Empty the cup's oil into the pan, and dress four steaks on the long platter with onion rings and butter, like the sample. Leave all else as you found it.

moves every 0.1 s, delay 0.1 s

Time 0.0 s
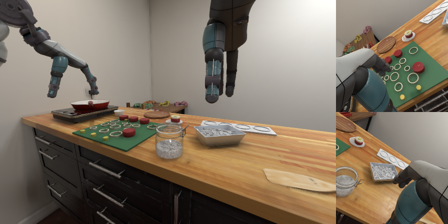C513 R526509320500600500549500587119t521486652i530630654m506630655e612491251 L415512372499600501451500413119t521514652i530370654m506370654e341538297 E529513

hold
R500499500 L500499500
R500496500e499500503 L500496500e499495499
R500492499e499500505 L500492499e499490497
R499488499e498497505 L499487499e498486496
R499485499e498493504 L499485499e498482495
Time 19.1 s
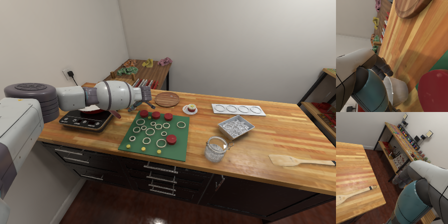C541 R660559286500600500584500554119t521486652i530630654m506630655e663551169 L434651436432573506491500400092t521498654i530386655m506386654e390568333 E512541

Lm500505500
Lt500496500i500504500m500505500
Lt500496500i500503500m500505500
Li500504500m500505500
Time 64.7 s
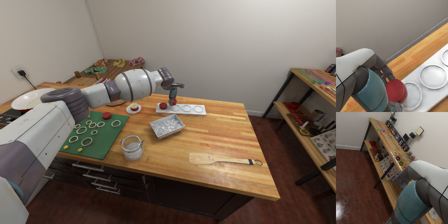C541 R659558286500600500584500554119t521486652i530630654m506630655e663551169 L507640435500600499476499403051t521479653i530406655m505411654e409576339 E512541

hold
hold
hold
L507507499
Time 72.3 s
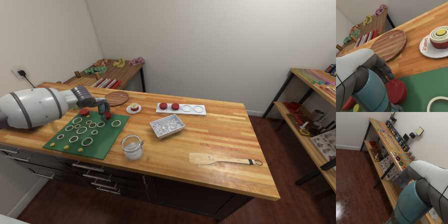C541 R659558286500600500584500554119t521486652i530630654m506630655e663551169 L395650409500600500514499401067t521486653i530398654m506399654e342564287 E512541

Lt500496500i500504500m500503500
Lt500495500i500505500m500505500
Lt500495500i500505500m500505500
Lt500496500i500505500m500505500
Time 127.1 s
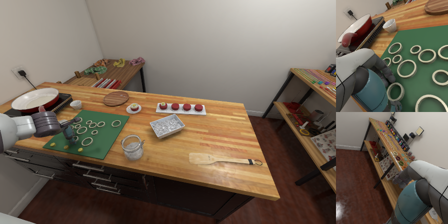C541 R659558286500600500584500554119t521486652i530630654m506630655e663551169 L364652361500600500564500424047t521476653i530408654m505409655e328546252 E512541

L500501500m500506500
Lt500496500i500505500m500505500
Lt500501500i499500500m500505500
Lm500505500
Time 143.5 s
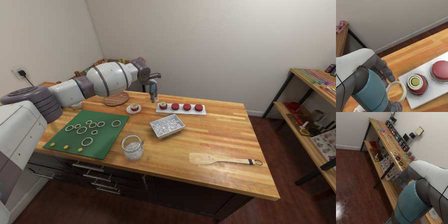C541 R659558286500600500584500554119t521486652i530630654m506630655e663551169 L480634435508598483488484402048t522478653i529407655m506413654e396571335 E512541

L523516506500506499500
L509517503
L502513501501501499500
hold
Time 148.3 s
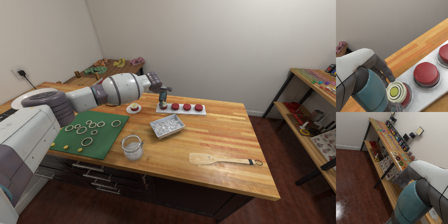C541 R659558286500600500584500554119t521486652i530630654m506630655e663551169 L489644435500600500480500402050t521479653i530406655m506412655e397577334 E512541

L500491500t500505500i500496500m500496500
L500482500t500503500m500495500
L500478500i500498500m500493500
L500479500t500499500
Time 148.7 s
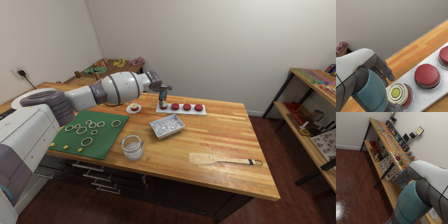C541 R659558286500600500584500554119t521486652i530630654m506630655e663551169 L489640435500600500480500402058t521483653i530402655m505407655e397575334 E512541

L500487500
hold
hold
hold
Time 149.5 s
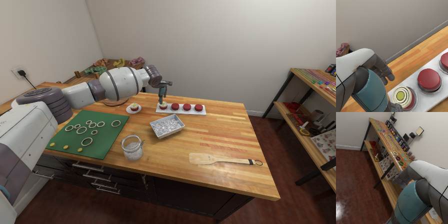C541 R659558286500600500584500554119t521486652i530630654m506630655e663551169 L489635435500600500480500402058t521481653i530403655m505404655e395573334 E512541

L456498476500497500500t500489500i500511500m500511500e458494477
L449502472500496500500t500490500m500507500e453497472
L448500472500496500500t500492500i500506500m500505500e453495469
L448499472499497500500t500498500i500505500m500504500e455493467
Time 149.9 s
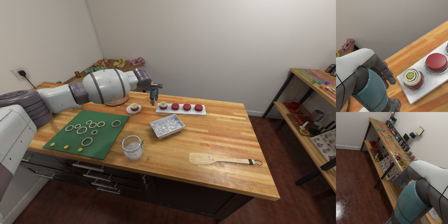C541 R659558286500600500584500554119t521486652i530630654m506630655e663551169 L470634425500600501485501401031t521467653i530416655m506416655e375571323 E512541

L448499471499497500500t500502500i500502500m500501500e457492466
L448500471499496500500t500498499i500504499m500502499e458491464
L448501471499496500500t500499500i500501500m500501500e461490463
L448499472499497500500t500499500i500501500e463488461
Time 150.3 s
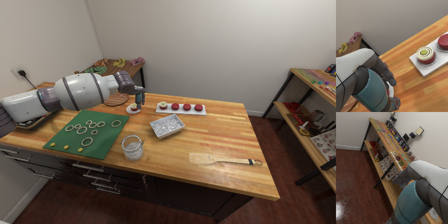C541 R659558286500600500584500554119t521486652i530630654m506630655e663551169 L452635414500600500489500401027t521467653i529420655m506419654e362568312 E512541

L448499472500497500500t500498500i500502500m500501500e465487460
L448502470499496500500t500499500i500499500e467487459
L449501471499496500500
L449498472500496500500
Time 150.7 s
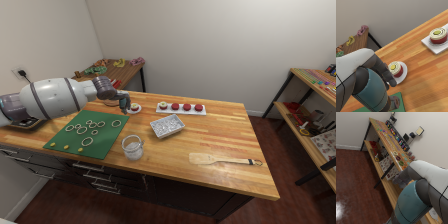C541 R659558286500600499584500554119t521486652i530630654m506630655e663551169 L431635403500600500494500400023t522464653i529422655m506420654e348564296 E512541

L448501471499497500500
L448500471499497500500
L448500471499497500500
L448500471500496500500
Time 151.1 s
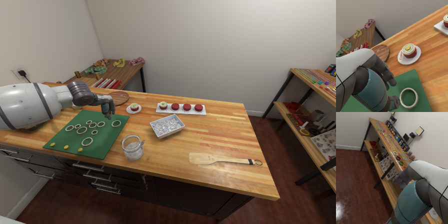C541 R659558286500600500584500554119t521486652i530630654m506630655e663551169 L410635391500600500499500400024t522464653i530420655m506420654e337557278 E512541

L448500471500496500500
L448500471500496500500
L449500471499497500500
L448500471499497500500
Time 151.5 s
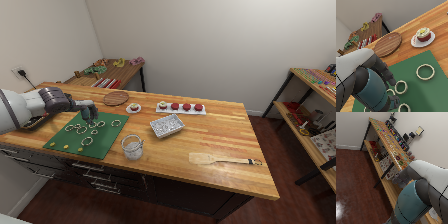C541 R659558286500600500584500554119t521486652i530630654m506630655e663551169 L389635379500600501504501400024t522464653i530420655m506420654e330549259 E512541

L448500472500496500500e493483458
L448500471500496500500e495483459
L449500471500496500500
L448499471500496500500
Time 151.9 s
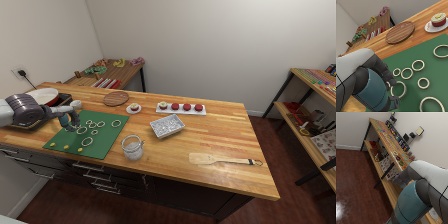C541 R659558286500600499584500554119t521486652i530630654m506630655e663551169 L368634367500600500509500400024t522464653i530420655m506420654e327541242 E512541

L449502471500497500500
L451506473499497500500
L457512476499497500500
L472519485e500498490
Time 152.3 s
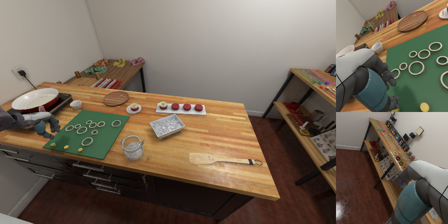C541 R659558286500600500584500554119t521486652i530630654m506630655e663551169 L348635356500600500514500401024t522464653i530420655m506420654e326532229 E512541

L487522493
L497516499
hold
hold
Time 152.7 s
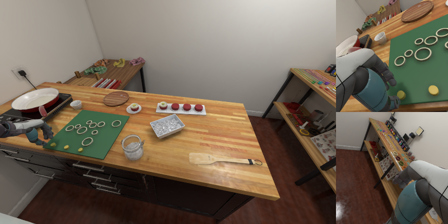C541 R660558286500600500584500554119t521486652i530630654m506630655e663551169 L340643351501600500515500401024t522464653i529420655m506420654e327533227 E512541

hold
hold
L500508501
L501516503
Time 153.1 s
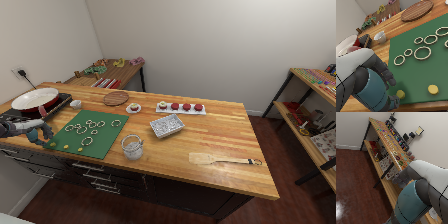C541 R659558286500600500584500554119t521486652i530630654m506630655e663551169 L340643352500600500515500401024t522464653i529420655m506420654e326533228 E512541

L501521503
L500518502
L500514500
L500509500
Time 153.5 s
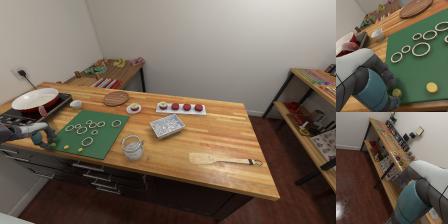C541 R659558286500600500584500554119t521486652i530630654m506630655e663551169 L340650352500600499515499401024t522464653i529420655m506420654e326535231 E512541

L500504500
hold
hold
Lt500498500i500504500m500503500
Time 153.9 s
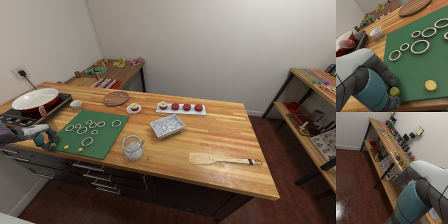C541 R659558286500600500584500554119t521486652i530630654m506630655e663551169 L340652353500600500515500401024t522464653i529420655m506420654e326536232 E512541

L500501499501499500500t500496500i500506500m500505500
hold
Lt500496500i500506499m500505500
Lt500501500i500501499m500505500
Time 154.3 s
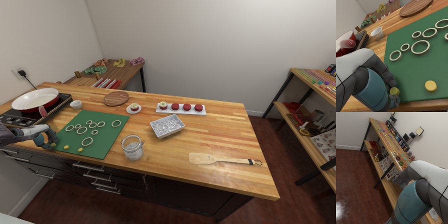C541 R659558286500600500584500554119t521486652i530630654m506630655e663551169 L341652352500600501516501401018t522462653i529423655m506424654e326536231 E512541

Lm500505500
Lm500505500
Lm500505500
Li500499500m500505500
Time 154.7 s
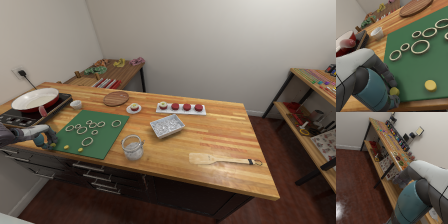C541 R659558286500600500584500554119t521486652i530630654m506630655e663551169 L341652352500600501516501401016t521463653i530424654m506430654e326536231 E512541

Lt500497500i500501500m500500499
Lt500496500
Lt500495500i500502500m500499500
Lt500496499i500503499
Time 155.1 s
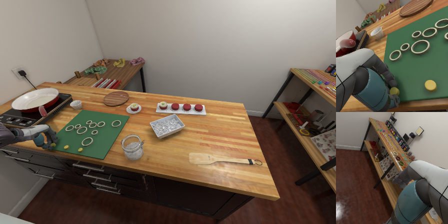C541 R659558286500600500584500554119t521486652i530630654m506630655e663551169 L341652352500600501516501401014t521462653i530424654m506433654e326536231 E512541

Lm500501500
Li500504499m500502500
Li500503500
hold
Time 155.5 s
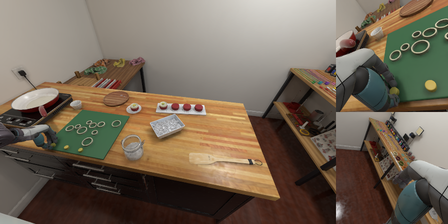C541 R659558286500600500584500554119t521486652i530630654m506630655e663551169 L341652352500600501516501401012t521461653i530424654m506433654e326536231 E512541

hold
L500490500
L502477501
L509463505500501500500
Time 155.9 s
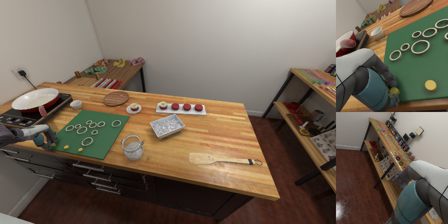C541 R659558286500600500584500554119t521486652i530630654m506630655e663551169 L341650352500600501516501401012t521461653i530424655m505434654e326534230 E512541

L520458509500502500500e501495492
L534466516500502500500e500504503
L546481522499503500500
L553493527500504500500
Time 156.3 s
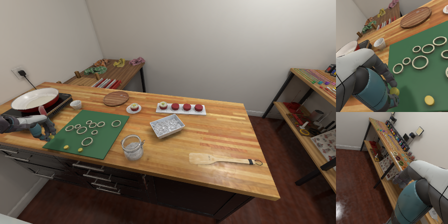C541 R659558286500600499584500554119t521486652i530630654m506630655e663551169 L347636355500600501514501401012t521461653i530424655m505434654e326533228 E512541

L553500527500504500500
L554501526500504500500
L554500526500504500500t501496500i500504499
L555500525500504500500
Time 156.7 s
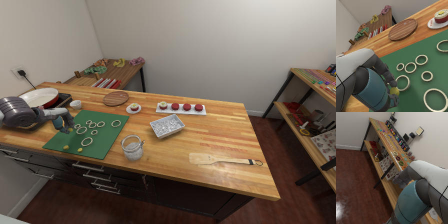C541 R659558286500600499584500554119t521486652i530630654m506630655e663551169 L369634365500600501509501400012t521461653i530424655m505434654e327539241 E512541

L554500525500503500500
L554500526500503500500
L554501526500504500500
L554501526500504500500
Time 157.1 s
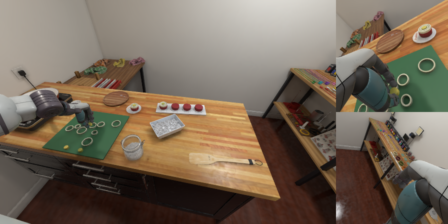C541 R659558286500600500584500554119t521486652i530630654m506630655e663551169 L391634376500600500504500400011t521461654i530425655m505434654e329548258 E512541

L553500526500504500500
L554499526500503500500e520517547
L554500525501503500500
L554499526501504500500
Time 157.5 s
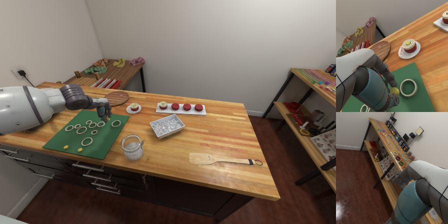C541 R659558286500600499584500554119t521486652i530630654m506630655e663551169 L413634386500600500499500400011t521461654i530425655m505434654e336557276 E512541

L554501525500504500500
L554500526500504500500
L554500526500503500500
L554501525500503500500e534512542
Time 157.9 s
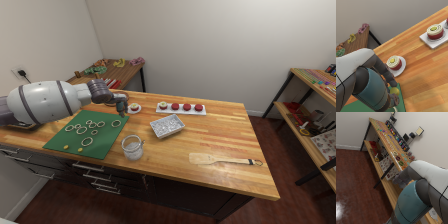C541 R659558286500600499584500554119t521486652i530630654m506630655e663551169 L434634397500600500494500400011t521461654i530425655m505434654e347563295 E512541

L554500525501504500500t502496499m500499500
L554499525501504500500
L554500525501504500500
L554500525501503500500e542508536
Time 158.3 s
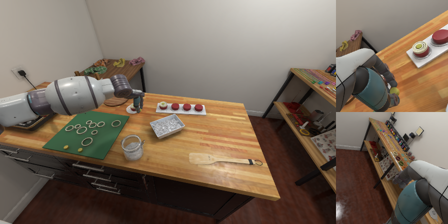C541 R659558286500600499584500554119t521486652i530630654m506630655e663551169 L456634408500600500489500401012t522461654i530424655m505433654e361568311 E512541

L553500526501503500500
L554499526500504500500
L554500525500504500500
L554499525500503499500e548504527
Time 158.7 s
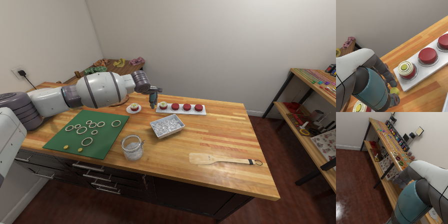C541 R659558286500600499584500554119t521486652i530630654m506630655e663551169 L478635418500600500484500401012t522461654i530424655m505433654e379572325 E512541

L553499525501503499500e549502525
L553499525501504500500e550501523
L551503523501504500500e550503521
L539509518
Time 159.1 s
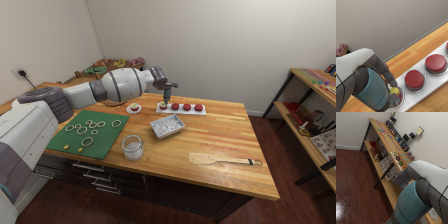C541 R659558286500600500584500554119t521486652i530630654m506630655e663551169 L500634429500600499479499402012t522461654i530424655m505433654e400573336 E512541

L525513513501501500500
L510516506501501500500
L503513502
L498508500
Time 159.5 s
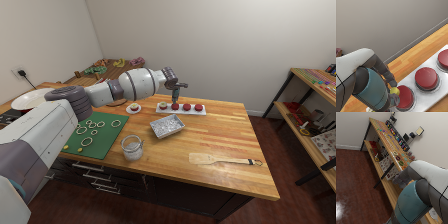C541 R659558286500600499584500554119t521486652i530630654m506630655e662551169 L512639434500600499476499403012t522461654i530424655m505433654e412575340 E512541

hold
hold
hold
L502506498
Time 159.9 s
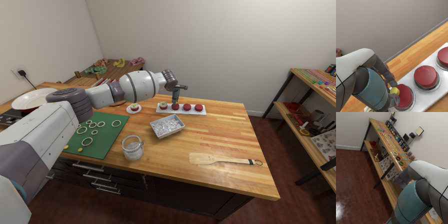C541 R659558286500600500584500554119t521486652i530630654m506630655e663551169 L512641434500600500476500403012t522461654i530424655m505433654e412576340 E512541

L503510497
L503512497
L501508500
hold
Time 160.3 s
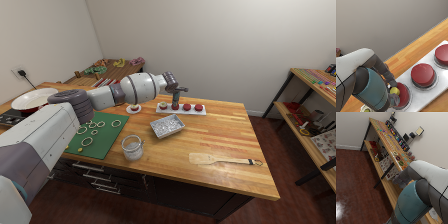C541 R659558286500600500584500554119t521486652i530630654m506630655e663551169 L512644433500600500476500403012t522461654i530424655m505433654e413578340 E512541

hold
hold
L500501500
L500502501
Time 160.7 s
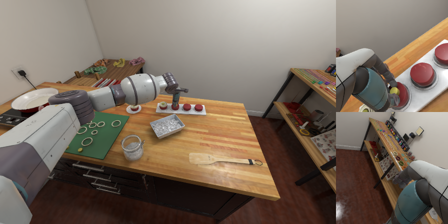C541 R659558286500600500584500554119t521486652i530630654m506630655e663551169 L512645434500600500476500403012t522461654i530424655m505433654e413579340 E512541

hold
hold
hold
Lt501498500i500502500
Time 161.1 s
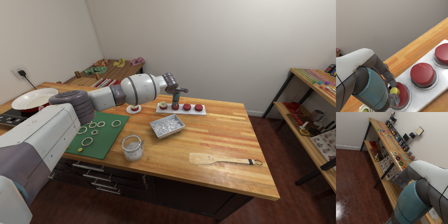C541 R659558286500600500584500554119t521486652i530630654m506630655e663551169 L512645434500600500476500403012t522461654i530425655m505433654e413579340 E512541

L500501500t500499500i500500501
Lt500501500i500499500m500499500
hold
Lt500501499i500498499m500498500
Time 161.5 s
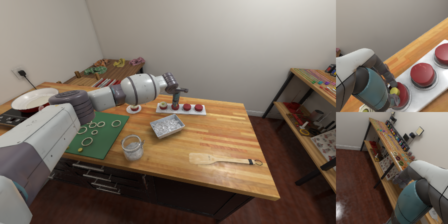C541 R659558286500600500584500554119t521486652i530630654m506630655e663551169 L512645434500600500476500403013t522462654i530424656m505433654e413579340 E512541

Lt500501500i500498500m500498500
Lt500505500i500494500m500494500
Lt500509500i500490500m500488500
Lt500513500i500486500m500486500
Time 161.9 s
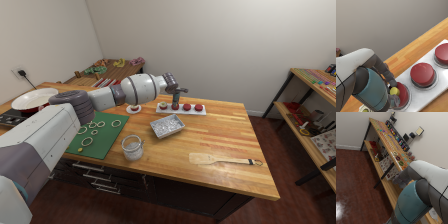C541 R659558286500600500584500554119t521486652i530630654m506630655e663551169 L512645434500600500476500403017t522463653i530422655m505430654e413579340 E512541

Lt500509499i500487499m500488500
Lt500501499
Lt500496500i499500500
Li500506501m500498501
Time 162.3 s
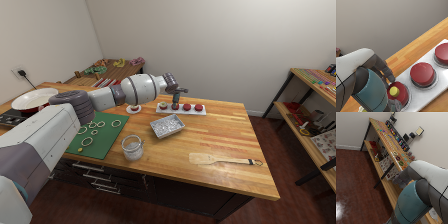C541 R659558286500600500584500554119t521486652i530630654m506630655e663551169 L512645434500600500476500403042t522474653i530407654m505416654e413579340 E512541

L500499500m500498501
hold
Li500502500
L499494500m501500500
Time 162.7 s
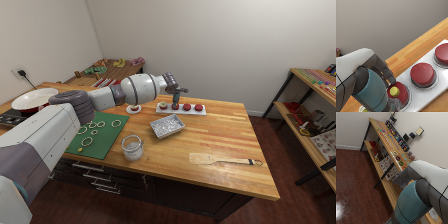C541 R659558286500600500584500554119t521486652i530630654m506630655e663551169 L512645434500600500476500403037t522470653i530413655m505413655e413579340 E512541

L499483500m500501500e496490502
L490475497e487485500
L474474492500499500500
L457482487
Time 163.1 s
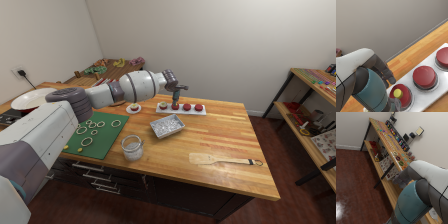C541 R659558286500600500584500554119t521486652i530630654m506630655e663551169 L511639433500600500476500403036t522470653i530414655m506414655e411575340 E512541

L447491484
L443499484499499500500e450495479
L444501484e451494476
L445500483499498500500e453494474
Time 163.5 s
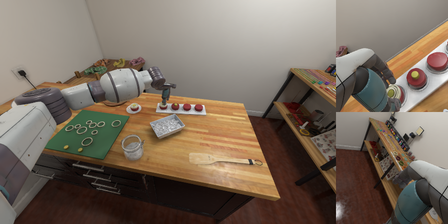C541 R659558286500600500584500554119t521486652i530630654m506630655e663551169 L492634427500600501478501403036t522470653i530414655m505414655e393573333 E512541

L445500483e454494472
L444500483e456493471
L443501483500499500500e458492469
L443500483e460491467
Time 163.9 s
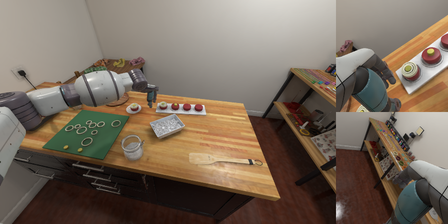C541 R659558286500600500584500554119t521486652i530630654m506630655e663551169 L467634419500600501479500402036t522470653i530414655m505414655e370570319 E512541

L444501483499498500500e462491467
L444501483e464490467
L444501484499499500500e466490465
L444498484500499500500e468488464
